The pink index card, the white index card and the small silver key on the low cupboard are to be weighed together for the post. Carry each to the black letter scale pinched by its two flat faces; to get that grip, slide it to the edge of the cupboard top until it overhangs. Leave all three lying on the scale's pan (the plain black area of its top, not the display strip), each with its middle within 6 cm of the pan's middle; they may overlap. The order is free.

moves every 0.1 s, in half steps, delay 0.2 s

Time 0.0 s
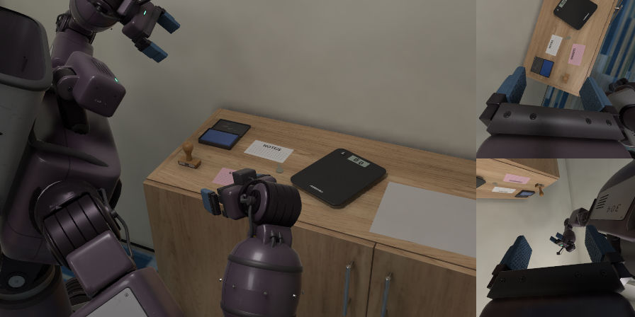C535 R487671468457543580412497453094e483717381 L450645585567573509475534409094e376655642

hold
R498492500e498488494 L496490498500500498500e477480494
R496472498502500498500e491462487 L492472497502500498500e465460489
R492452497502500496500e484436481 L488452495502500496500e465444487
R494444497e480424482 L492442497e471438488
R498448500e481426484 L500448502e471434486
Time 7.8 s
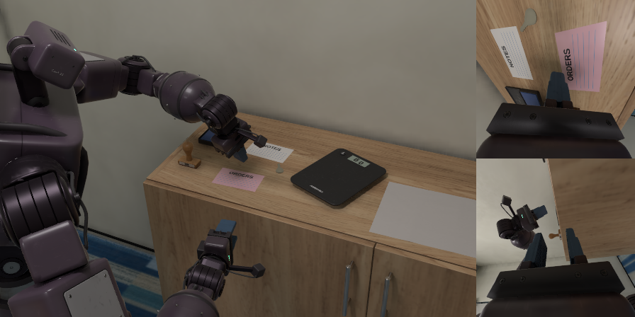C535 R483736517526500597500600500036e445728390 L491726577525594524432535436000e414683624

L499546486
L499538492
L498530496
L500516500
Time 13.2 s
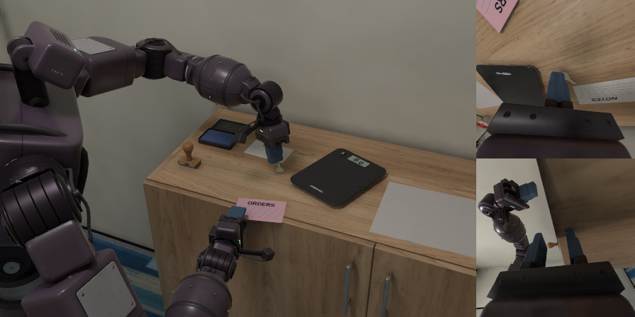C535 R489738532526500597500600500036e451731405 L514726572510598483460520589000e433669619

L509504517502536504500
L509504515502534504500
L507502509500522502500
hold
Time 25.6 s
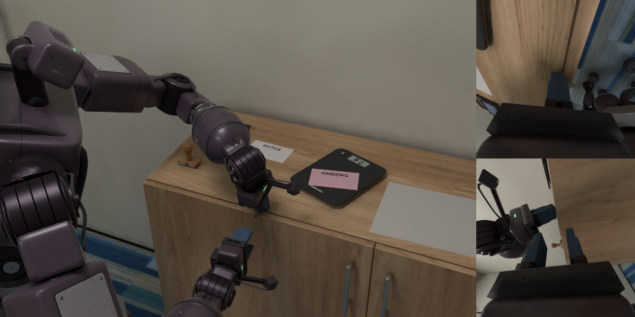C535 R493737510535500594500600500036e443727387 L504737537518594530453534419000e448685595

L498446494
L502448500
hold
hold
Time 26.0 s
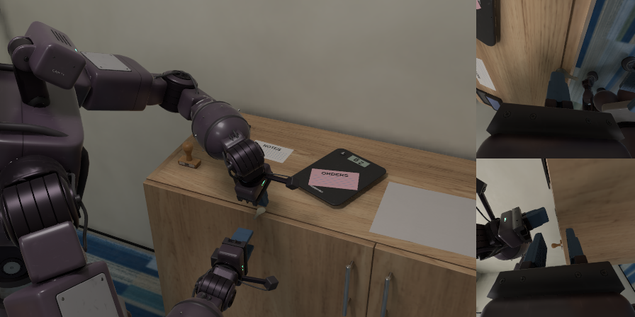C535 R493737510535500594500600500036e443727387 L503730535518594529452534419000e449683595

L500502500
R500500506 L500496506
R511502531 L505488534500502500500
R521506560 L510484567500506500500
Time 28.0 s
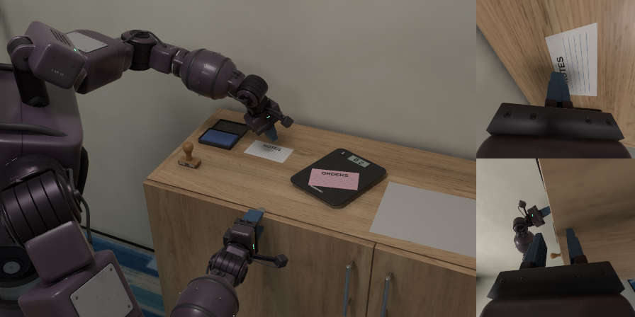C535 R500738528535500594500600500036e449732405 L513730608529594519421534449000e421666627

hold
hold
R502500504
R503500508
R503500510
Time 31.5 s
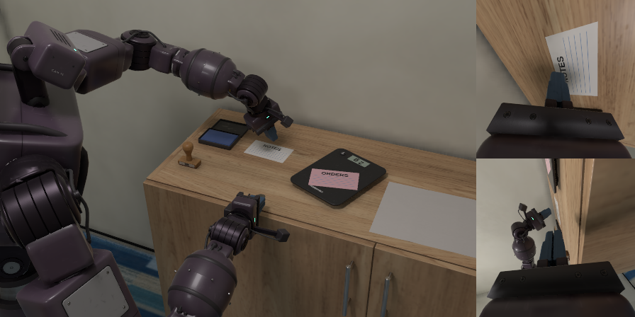C535 R501725531535517592494598484001e445736413 L513730608529594519421534449000e420666627

R590476551475500510500
R588482547473500510500
R588480545473500510500
R588486547473500510500
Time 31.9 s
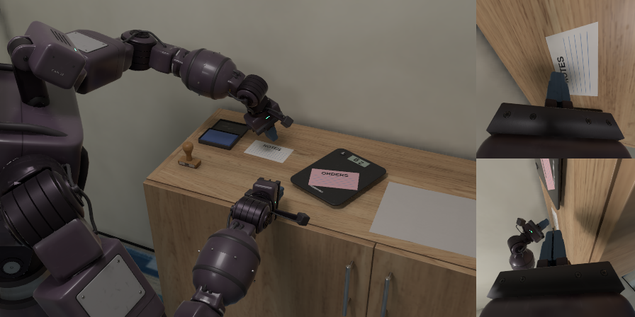C535 R513723537534530589489595472001e457732422 L513730608529594519421534449000e420666627

R588490547473500510500
R588492547473500510500
R588494547473500510500e565424581
R584500545475502510500
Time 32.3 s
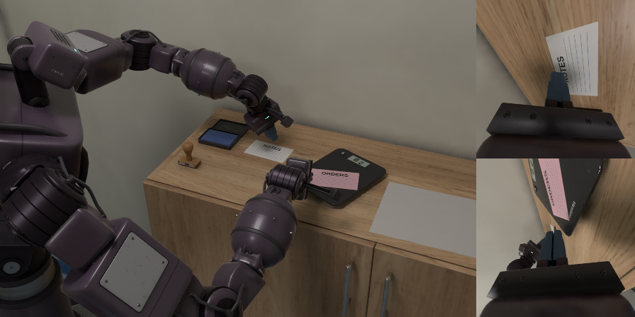C535 R534720548530552580482586452001e477719436 L513730608529594519421534449000e420666627

R566520543481502508500
R545536536486500503500
R524542524
R511536513498500500519
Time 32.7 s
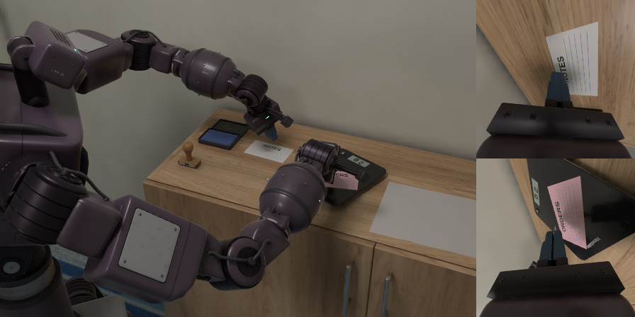C535 R549722558527566571476576439001e489703452 L513730608529594519421534449000e420665627

R500524504
R500506502
R500500500
hold
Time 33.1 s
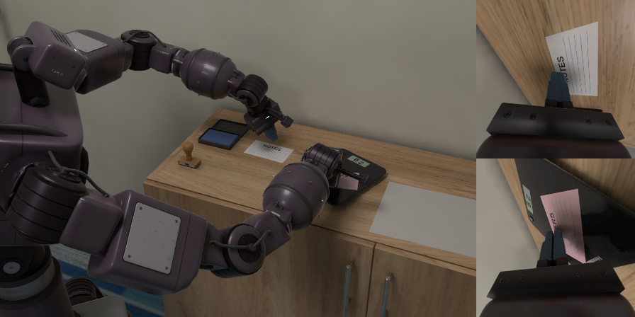C535 R552728561526567569476574437001e489701458 L513730608529594519421534449000e420666627

hold
hold
hold
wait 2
R500502498
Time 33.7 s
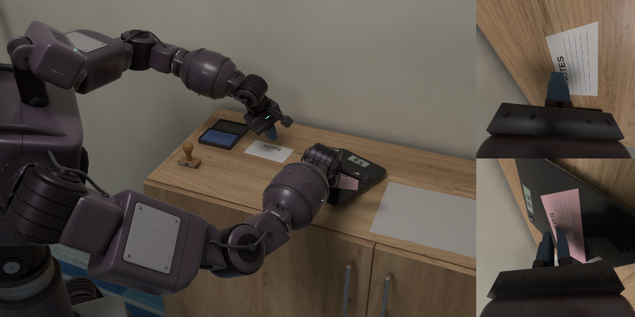C535 R552728561526567569476574437016e489701458 L513730608529594519421534449000e420666627

R495502488
R492504477
R490504471
R488498471
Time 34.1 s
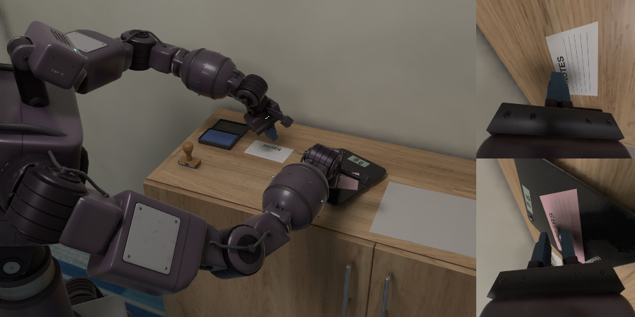C535 R551728560526567569476574437020e489701457 L513730608529594519421534449000e420666627

R487476467e497516464
R487458467
R494466478
R497488492
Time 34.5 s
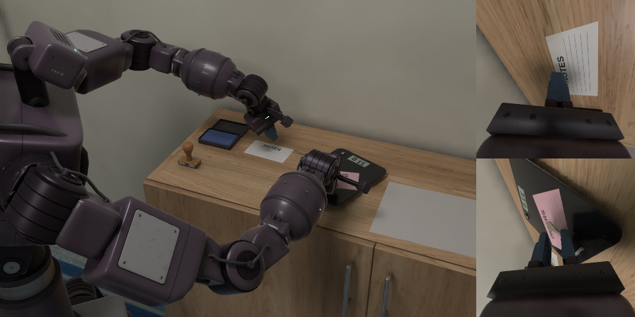C535 R549727553526567569476574437020e488705450 L513730608529594519421534449000e420666627

hold
hold
R460500479506500498516 L502522502
R420504458514500495500 L504542504
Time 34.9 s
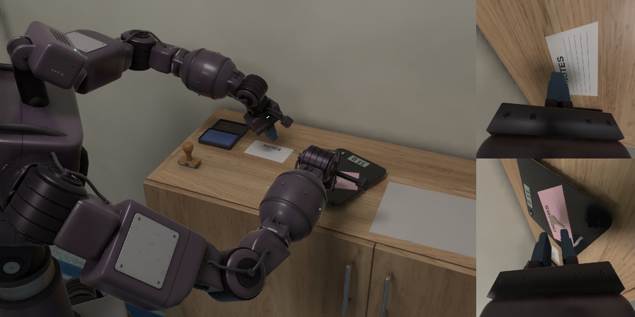C535 R548722551526567569476574437020e488705447 L513730608529594519421534449000e420666627

R401512444516500495500e437578415 L500548500
R403506448517500493500 L502530500
R399506448517500493500 L498516502
R399508448518500495500 L498510498
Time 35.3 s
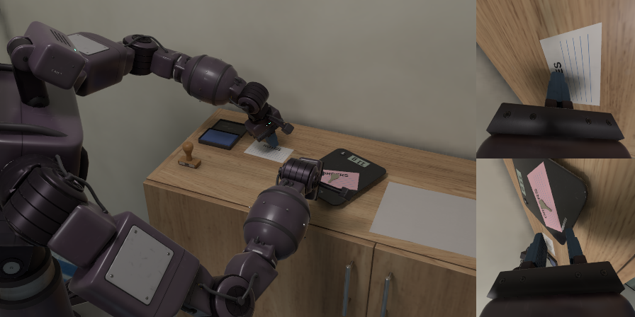C535 R535723543528561574478579443036e481715435 L514737608529594519421534449000e421669626

R403510448516500495500e416554431 L497510486
R401510448516498495500e408550433 L494510470
R401508446518498495500 L488510449
R403508446519500492500 L487510439
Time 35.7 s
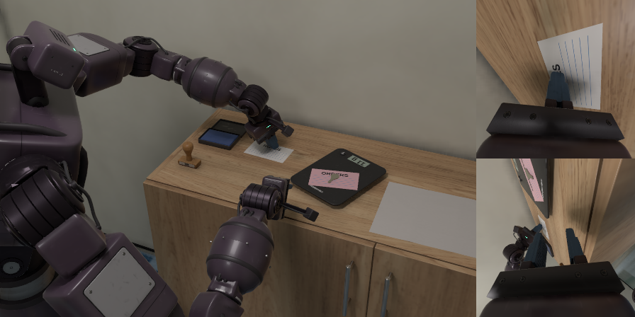C535 R514724532531550581482586453036e465727420 L514737608529594519422535449000e421670625

R408514449523500492500 L484510433
R418522453527498490500 L486510433
R443534463533498487500e405510442 L486510433
R468540475537498487500e428502458 L486510433
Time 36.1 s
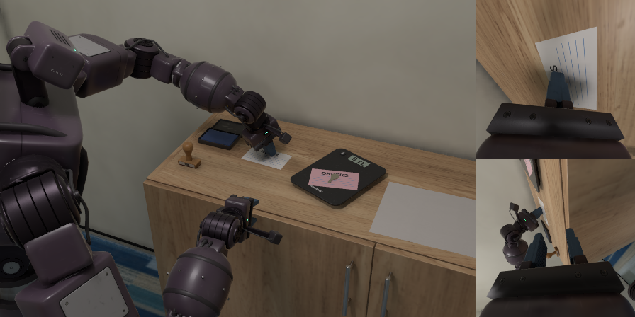C535 R494726521533537587487593466036e444734406 L511737598530594519422535449000e422671625

R485544483539500487500e477490460 L484510433
R495542484535502487500 L484510433
R501530488521502492500 L485510435
L487510435
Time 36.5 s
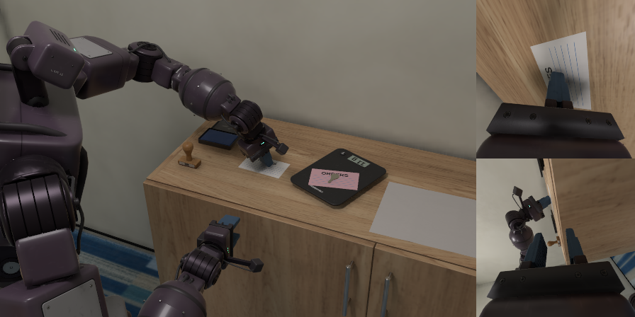C535 R485732516535514593495599487036e430735395 L509737586529594519422535449000e425673623

L484510433
L484510433
L484510433
L485510435
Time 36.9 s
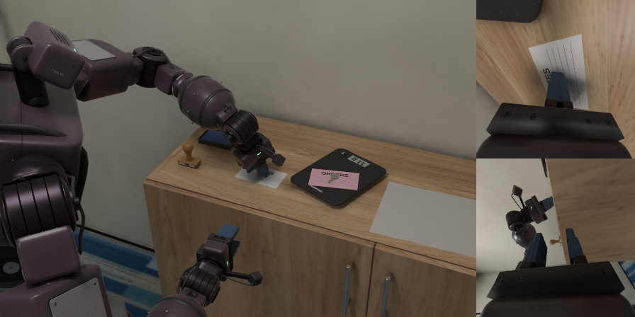C535 R485737514536500593500600500036e434732391 L506737572530594519422535449000e428676619

L485512435
L485510435
L482510433
L485510435
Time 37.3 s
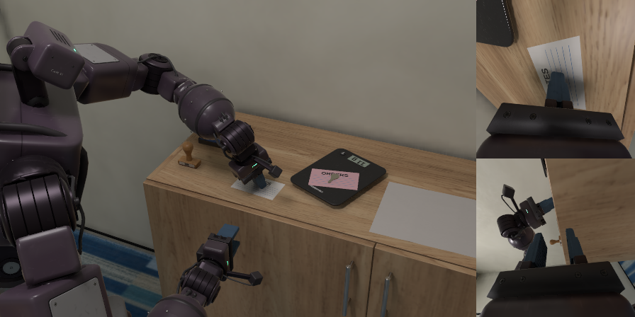C535 R485737514536501593500600500036e434732391 L503737561530594519422535449000e432679615

L485510441
L490510455
L494510470
hold
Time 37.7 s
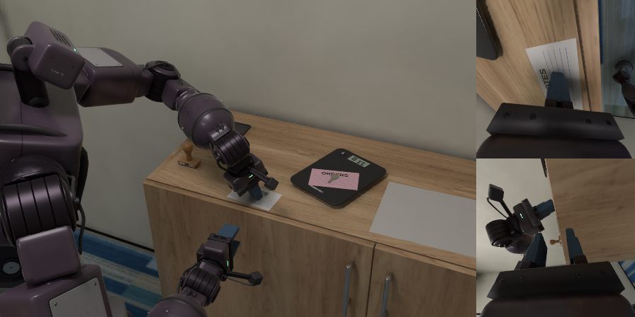C535 R485737514536501593500600500036e434732391 L500737548530593520422535449000e437682610

hold
hold
hold
hold
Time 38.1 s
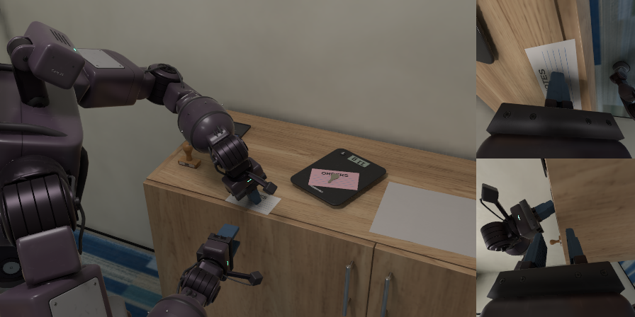C535 R485737514536501593500600500036e434732391 L499737545530594520422535449000e438683608

L495510486
L490510477
L483510465
L481510465
R500500500 L483510467
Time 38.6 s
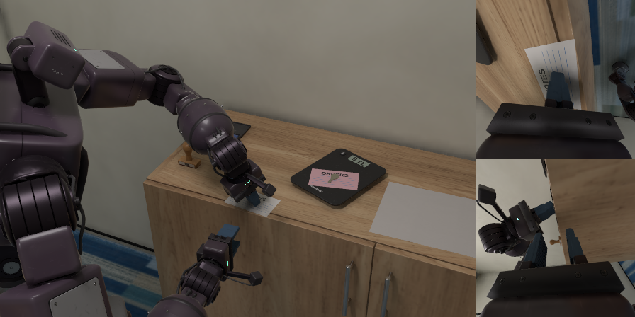C535 R485737514536501593500600500036e434732391 L498737542530594520422535449000e439684607

R502500506 L486508471
R513504531 L490498481
R525506558 L496478496
R525504564 L492448521
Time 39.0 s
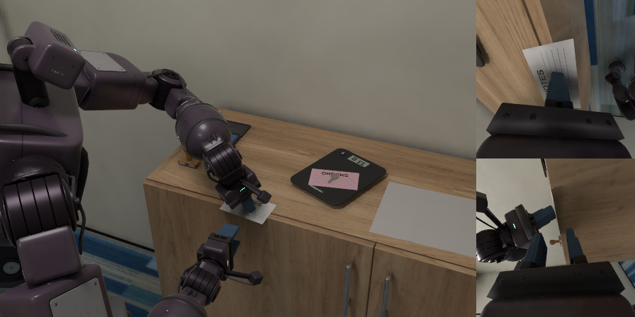C535 R485737515536501593499600500036e434732392 L495738537529594520421535449000e440686604

R518502553 L483426540498500500540e484448544
R514502543 L474422554498500500540
R513502539 L469434565500500500540
R508504525500500500500 L466452575500500502540
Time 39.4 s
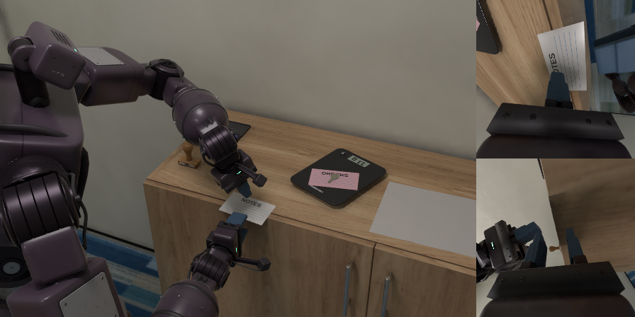C535 R490738527536500593500600500036e438736403 L492726542529594519421535449000e439680609

L463464583500500502540
L459476588500500500540
L457482590500500500540
L459486592500500500539
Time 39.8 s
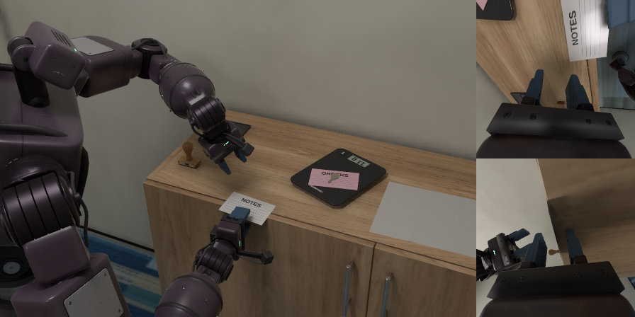C535 R492738531536500593500600500036e440737409 L485716558529594518421534449048e428670622

L459486592
L457486592
L461486584
L476492554
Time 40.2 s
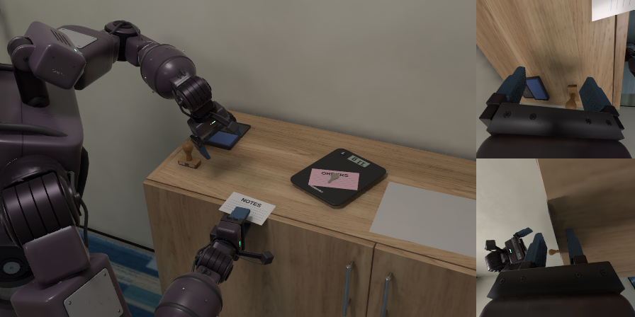C535 R492738531536500593500600500036e439737409 L477713577529594518421535449094e409661633

hold
R502502500 L500502502
hold
hold
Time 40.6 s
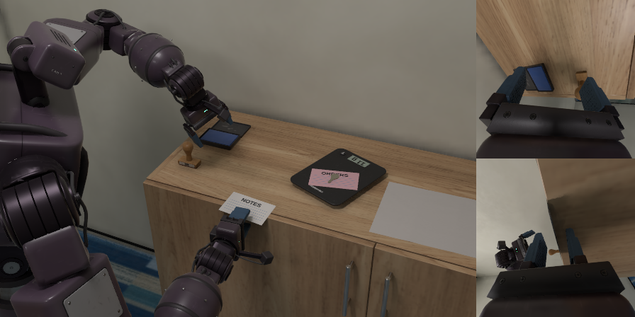C535 R492738531536500593500600500036e439737409 L473711586529594518421534449094e397653637

R503500508
R507502515500500500464
R505500514
hold
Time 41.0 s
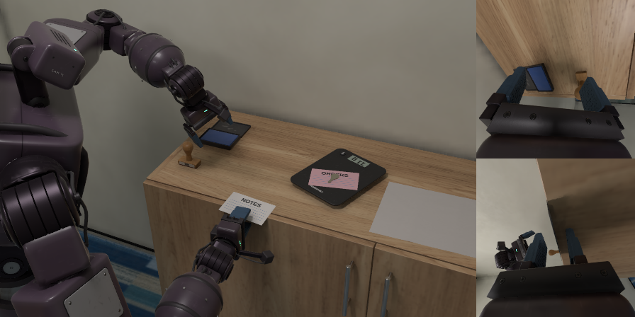C535 R492738532536500593500600500036e440737409 L473711586529594518421535449094e397654637

hold
hold
hold
hold
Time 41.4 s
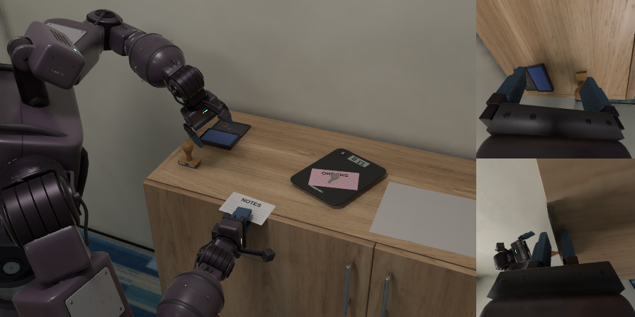C535 R493738533536500593500600500013e440737411 L473711586529594518421535449094e397654637

hold
R500502500496500500500
R500482502488498503500
R500458502480494506500
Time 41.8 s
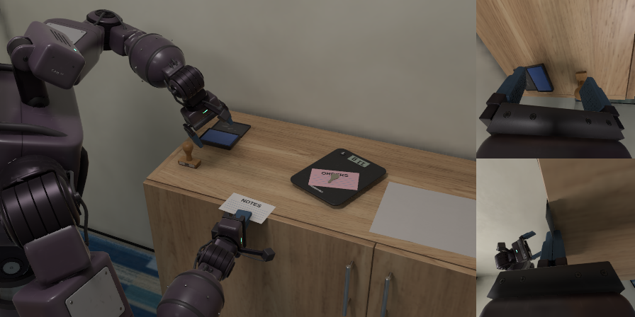C535 R493737533536499593500600501000e440737411 L473711586529594518421534449094e397654637

R500442500479494508500
R502444498479496508500
R500466498484498505500
hold
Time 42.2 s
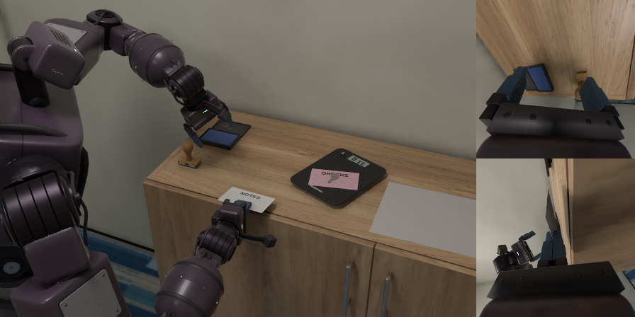C535 R492729533532513594496599488000e438738414 L473711586529594518421535449094e397654637

R500500500
hold
hold
hold
R542488517493500507500
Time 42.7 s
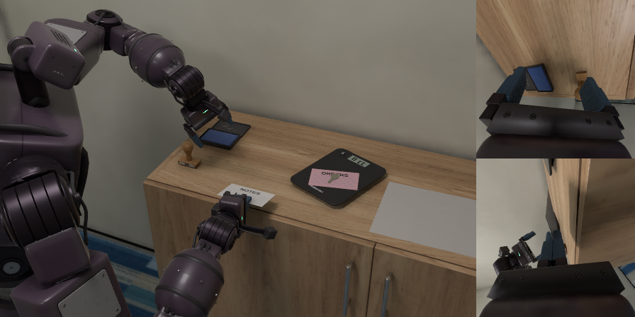C535 R493726533532518593495598483000e437739416 L473711586529594518421534449094e397654637

R583476531481498512500
R604470542477498514500
R599474538475500514500 L500502500
R599472536475500514500
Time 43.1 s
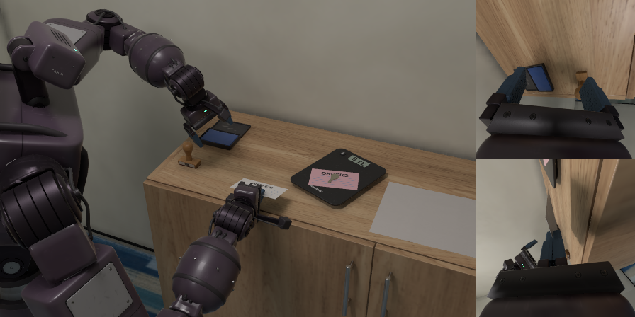C535 R504722537529527592490596475000e446737421 L473711586529594518421535449094e397654637

R601476538475500514500e599438562
R603482538475500514500e592432565 L500502500
R599482538475498514500e586424567
R601484536475498514500e582416567
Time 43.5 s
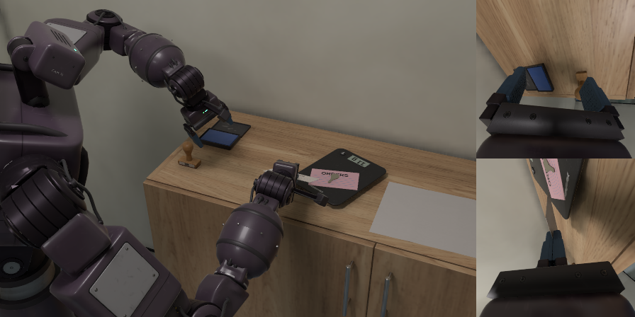C535 R525718546525546585480589458000e469725433 L473711586529594518421535449094e397654637

R597492536477500514500e570412572
R583510537481500512500e550424572
R563526537487500507500
R536540527492500505500
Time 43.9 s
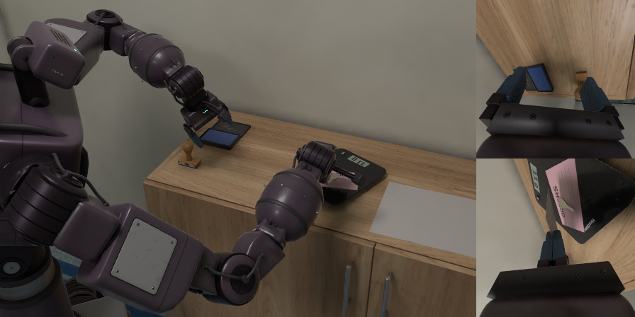C535 R545716553519562576472578444000e486708448 L473711586529594518421534449094e397654637

R515538515496500500520
R502526504
R500508502
hold
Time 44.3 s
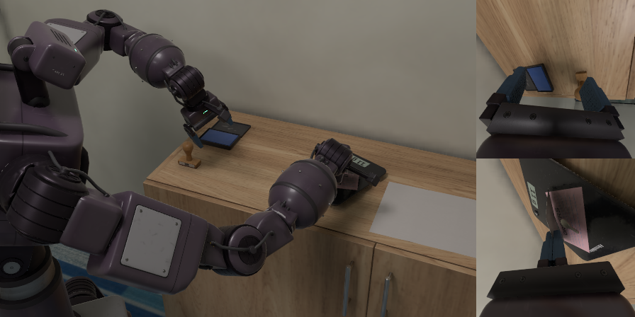C535 R552723558516566573470574440000e489700458 L472711586529594518421534449094e397654637

hold
hold
R498502498
R495510488
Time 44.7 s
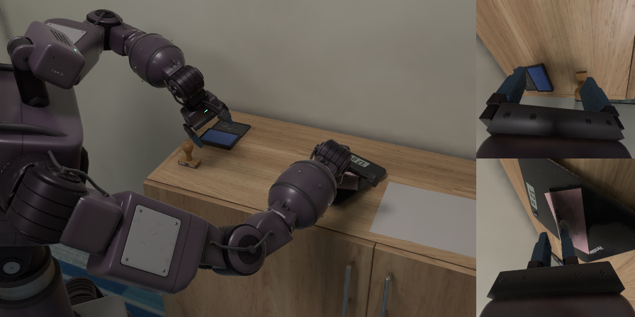C535 R552723559517566573471574440020e489700458 L472711586529594518421534449094e397654637

R490518477
R488522471
R486520471
R483512469
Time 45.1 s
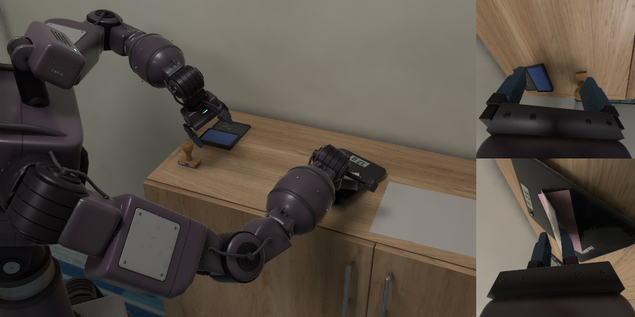C535 R551725555517566573470574440020e488702456 L472711586529594518421534449094e397654637

R483496465500500500540
R480466457500500500540e494518454
R476438450500500500540e498512448
R471424438500500502540e501508438
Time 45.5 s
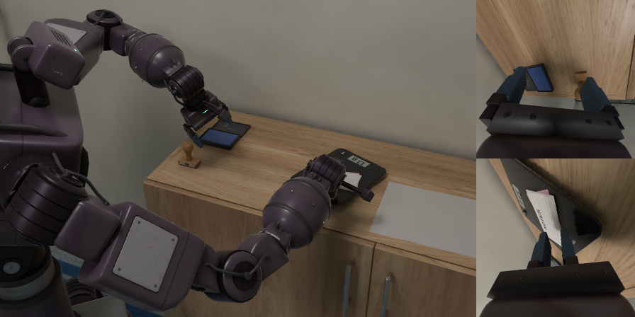C535 R547726549517566573471574440020e487707448 L473711586529594518421534449094e397654637

R466424429500500502540e502506432
R464426425500500500540e500504432
R466432431500500500540
R478454456500500500534
